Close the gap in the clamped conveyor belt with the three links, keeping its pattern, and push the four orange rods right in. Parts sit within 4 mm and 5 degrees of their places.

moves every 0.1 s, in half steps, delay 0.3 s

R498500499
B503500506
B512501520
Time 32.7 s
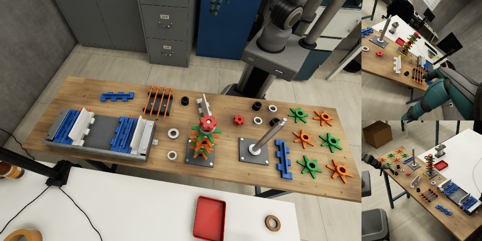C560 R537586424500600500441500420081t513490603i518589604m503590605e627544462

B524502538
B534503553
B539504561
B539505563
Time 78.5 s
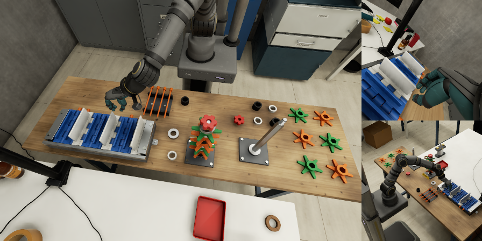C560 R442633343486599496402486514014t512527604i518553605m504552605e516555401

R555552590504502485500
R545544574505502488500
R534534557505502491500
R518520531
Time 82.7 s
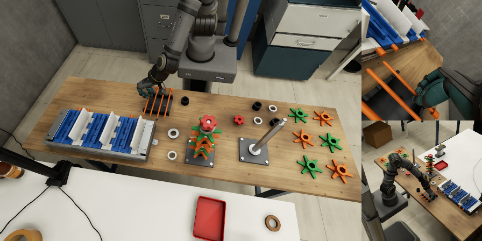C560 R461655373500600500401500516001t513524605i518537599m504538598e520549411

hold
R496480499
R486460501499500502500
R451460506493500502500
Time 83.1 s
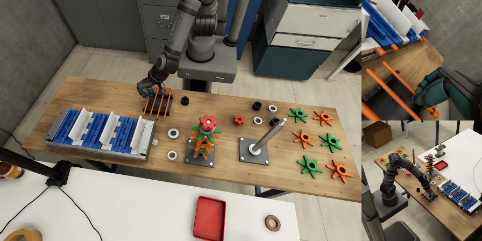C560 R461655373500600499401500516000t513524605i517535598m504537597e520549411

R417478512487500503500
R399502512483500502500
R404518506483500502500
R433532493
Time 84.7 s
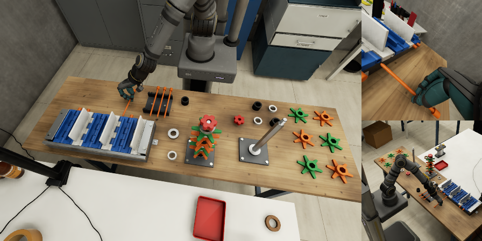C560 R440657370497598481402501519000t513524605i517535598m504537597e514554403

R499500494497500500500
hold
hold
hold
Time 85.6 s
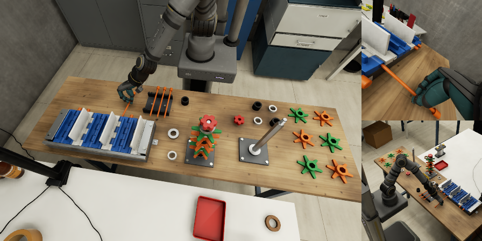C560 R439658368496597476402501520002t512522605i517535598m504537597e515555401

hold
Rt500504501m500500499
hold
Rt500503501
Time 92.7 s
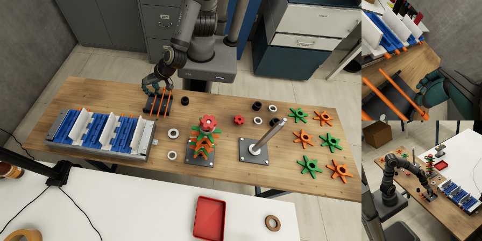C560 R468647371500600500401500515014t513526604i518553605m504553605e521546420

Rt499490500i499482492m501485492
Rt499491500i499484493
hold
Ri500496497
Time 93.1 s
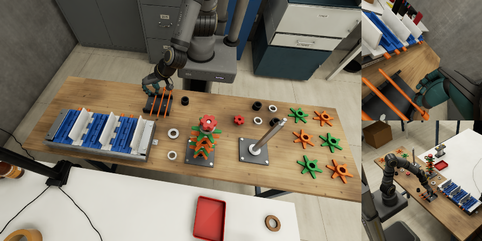C560 R468647371500600500401500516015t512523605i518550605m504550605e521546420

hold
Ri500499499
hold
hold
R498518499
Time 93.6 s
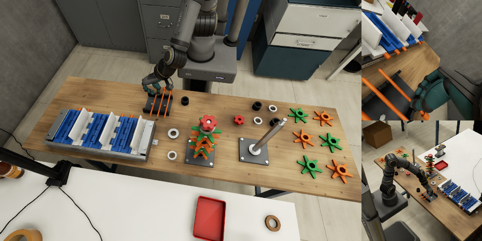C560 R468647371500600500401500516008t511516605i517535597m505538598e521546420

R498534499501498498500
R500544500
R500538500
R502524501
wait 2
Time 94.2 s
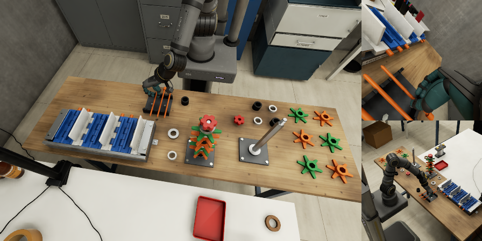C560 R468652371500600500401500515008t512516605i517535597m505538598e521547416

hold
Rt501511500
hold
Rt501509500
Rt501509499
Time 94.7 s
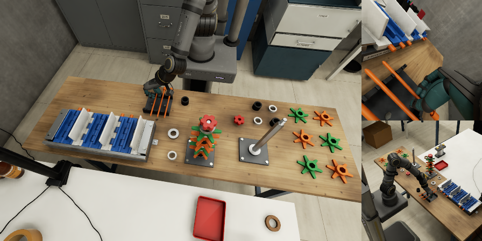C560 R468655371501600500401501515008t512516605i517535597m505538598e521548413

Rt502512498i500498499
R498500499t503515497
Rt504517496i500496498
Rt504517495i499494496m499499499
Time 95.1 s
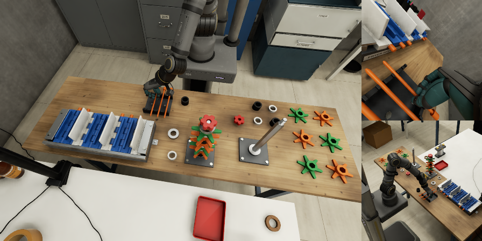C560 R469655371501600500401501515002t512522605i517536598m505538598e521548413

Rt503517495i498492495m499498499
hold
hold
R496480499
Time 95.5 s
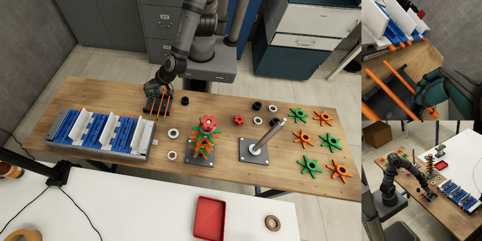C560 R469655371501600500401501515000t514525605i519537598m504538598e521548413

R487464500
R459460505497502500500
R429474511493502502500t500503499i499497499m501499500
R402488515490500502500t500504498i499496498
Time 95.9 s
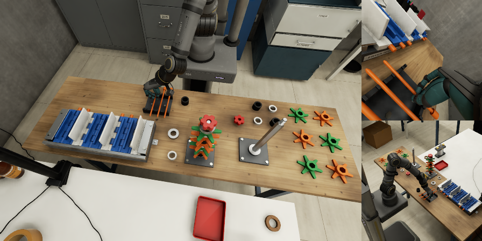C560 R469654371501600500401501515000t514525605i517536598m503538597e521548414

R389496517490500502500t500505497i500494496
R387498517490500502500t501507497i501493495
R388502516490500502500t502510497i501493495m500499499
R399512509490500502500t502513497m500500499
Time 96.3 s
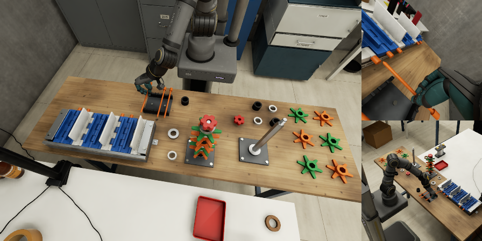C560 R458649373500600497401500516001t513523605i516536599m504537598e519547417

R416524501490500502500
R446536489
R472538484
R492528485
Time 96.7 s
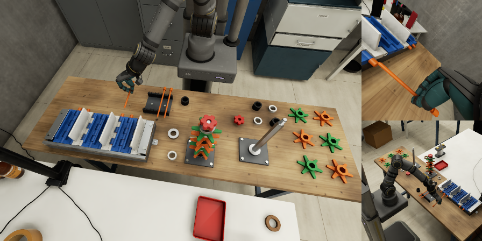C560 R438649376499600491401500516001t513522604i517534596m504537597e512550412

Ri500501501m500500501
R500502497i501502502
Ri501501502m499499502
Ri501498500
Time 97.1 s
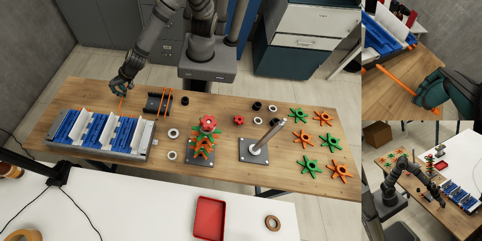C560 R431656374498599488401500516000t512523604i517534596m504538597e508555405

R498500499i499494497m500497499
R498504493494502501500i498490493m501495496
R499510486489502501500
R498510480489502501500
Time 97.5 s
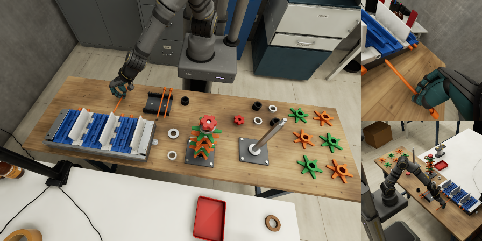C560 R431656374498599488401500516001t514525604i518539600m503539600e508555404

R498506480490500502500
R497502482492500501500
R497502485492500501500i500499500m499502500
R498502490i500498499m499503500
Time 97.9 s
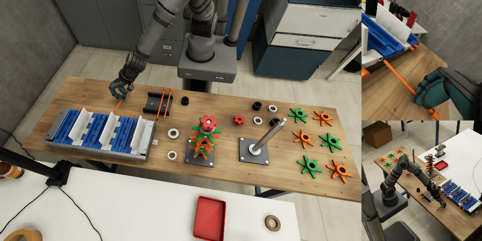C560 R431657372497599483401500517000t513524604i517536598m504536598e508556402

Ri500497499m499503500
R501500496i499494497
Ri498492495m500499500
Ri498490494m501498500
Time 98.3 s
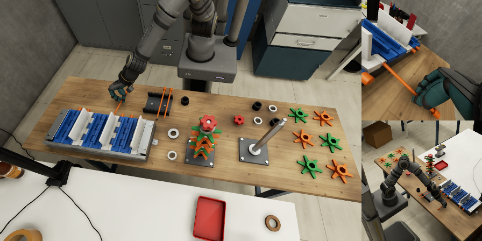C560 R430658369497598479401500517001t513524604i518537599m504538598e508557400

hold
R500498503
R502496510
R503496515
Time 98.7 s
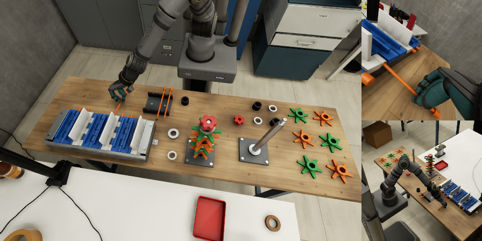C560 R430658369497598479401500517001t512524604i517536598m503539598e509557400

R503496518
R502496520
R502496520
R503496513
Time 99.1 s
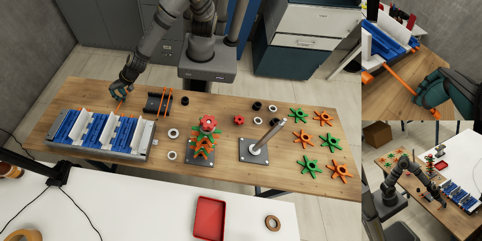C560 R431657370497598478401500517001t513523605i517535598m504538598e509557401

R501498506
hold
hold
hold
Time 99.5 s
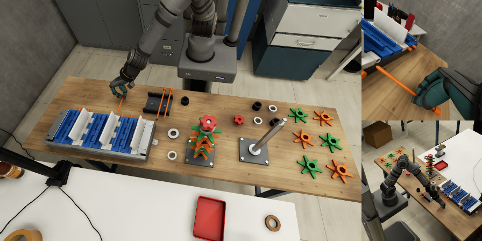C560 R431657373497598479401500517001t512523604i517535598m504538598e510556401

R500500497501506498500
R497502495501512498500
R496504492503518497500
R498504490503520497500e483504502
R497502487500514497500
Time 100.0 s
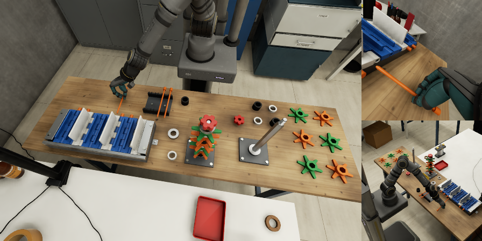C560 R431657373497598479402501519001t512523604i517535598m504538598e510556402

R497502485
R497502485494502501500
R499502486494500501500
R498502490494500501500
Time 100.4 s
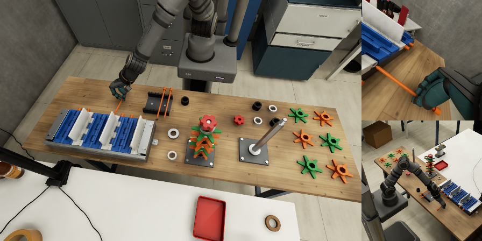C560 R430658372496598480404502528001t512523604i517535598m504538598e507556402

hold
hold
hold
Rt499493500i500500499
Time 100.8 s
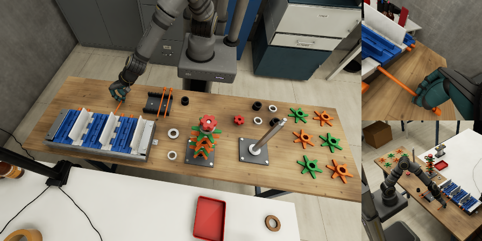C560 R430658370496597477404503529001t512523604i517535598m504538598e507557401

Rt497480500m500498499
Rt496472499i501500498
Rm500499500
Rt499489498i500501500
Rt501500499i500500501m500501500
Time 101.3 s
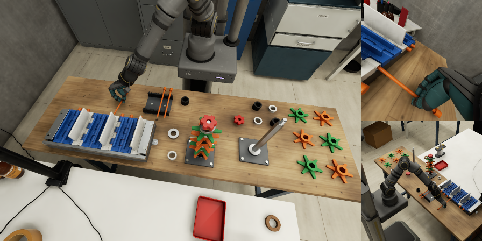C560 R430658369496597477404503529007t510517605i517534597m504537597e507557401

Rt501504500m500501500
hold
hold
hold
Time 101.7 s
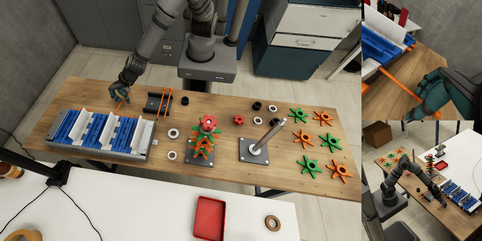C560 R430658369496597477404503529026t508497604i517535597m504537597e507557401

R499490502503498500500t504507500i500518508m499515508
R498482509508496499500t504512500
R503480534517490498500t503514500
R511484556523486498500t501516501
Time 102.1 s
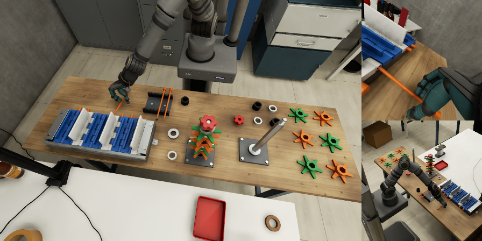C560 R430658369496597477404503529023t509500604i518535597m504538598e507557401

R517492579528484497500t501513500
R522498583529484496500t501513498i500494498m500497499
R530508564523486498500t500504500i500501500m500501500
R535516537514492499500t500504500i500499500m500499500
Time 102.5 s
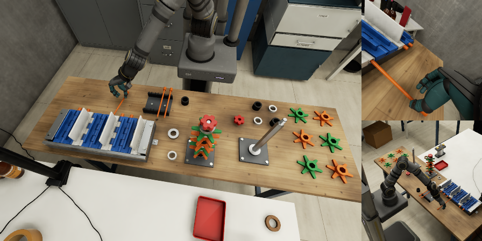C560 R431655376498599487403501523023t512517605i518552605m503552605e507554405

R538522514t501515495i500493497m500496498
R537522505t500501500i500502501m500501500
R526514501t500505499i500499500m500499500
Rt499494502i500506502m500504501
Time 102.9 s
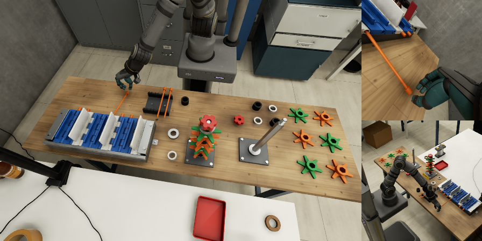C560 R437657387500600499401500516013t513525604i518551605m503551605e510551409

Rt500496502m500502501
hold
Rt500498501
hold
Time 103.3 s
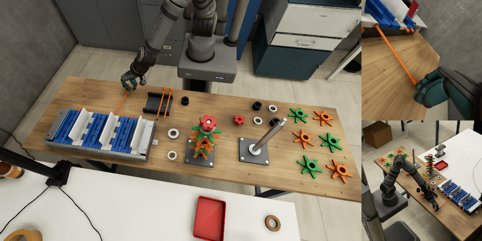C560 R441659387500600500401500516009t513529603i518551605m503551605e513552407

R497502495
R492504491
R492504488
R495502488
R498498490
R499496492500498500500
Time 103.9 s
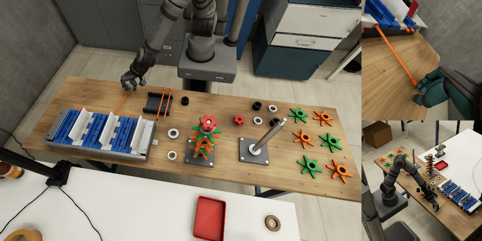C560 R440659387500600500401500516014t513526605i518552605m503553605e512552406

R497490495
R495482496
R495474496i501501501
R495470496
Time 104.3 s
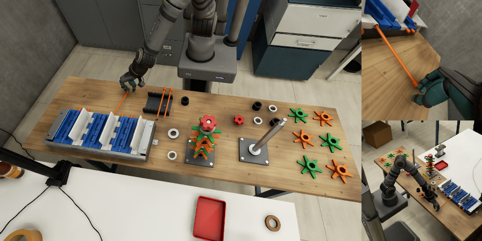C560 R440659386500600500401500516014t513526605i517552605m503553605e512553406

R494468495
R494472492i502500500
R495480488
R495490478
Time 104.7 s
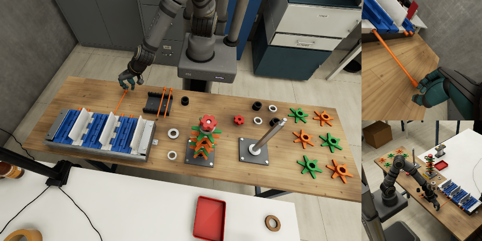C560 R439656386500600500401500516014t513526605i517553606m503553605e512551409

R494496461
R493500442
R492500423
R489500410
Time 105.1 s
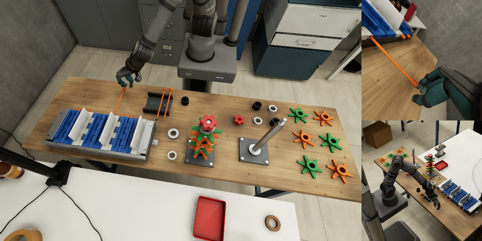C560 R438652386500600500401500516014t513526605i518553606m503553605e512549412

R488498404
R488498402i502499499
R488498402
R490500403
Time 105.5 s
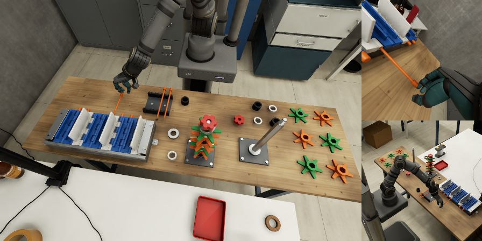C560 R436652376500600501401500517014t513526605i517553606m503553605e510552407

R492500413i502502501e479530469
R493500424
R493500440
R496500452i501503501
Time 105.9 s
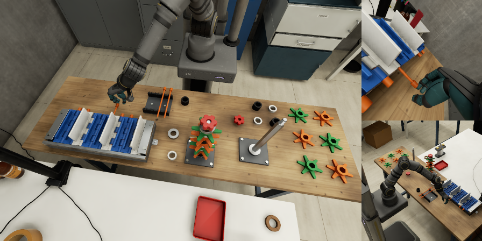C560 R434652361500600501401500517013t513526605i518551604m503553605e507558400

hold
hold
Ri502503501
hold
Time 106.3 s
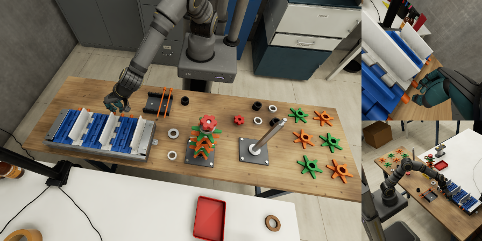C560 R432652351500600501401500516013t513526605i518551605m503553605e504562396

Ri503503501
R500498487
R503496505
R508488528
R520466551i502503500
R536450564i500501500
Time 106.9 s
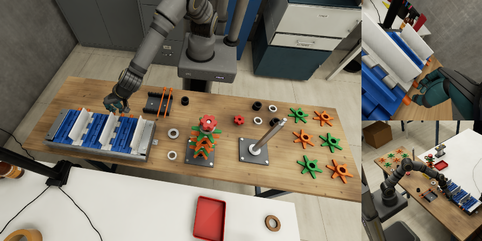C560 R432652351500600501401500516014t513526605i517552605m503553605e504562396

R568458556i499499500
R599484544i498498500
R620504535
R624510533
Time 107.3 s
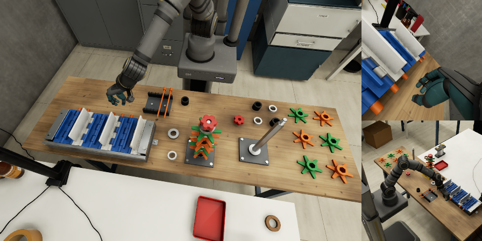C560 R437646359500600499401500515015t513526605i520555606m503553605e508556402

R624510533501502498500
R619510532
R600508526
R574506520
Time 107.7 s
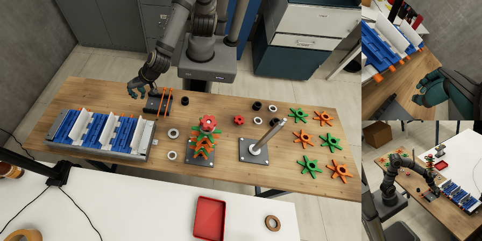C560 R458646366500600499401500515014t513526605i518553606m503553605e517548412

R544504510
hold
hold
hold
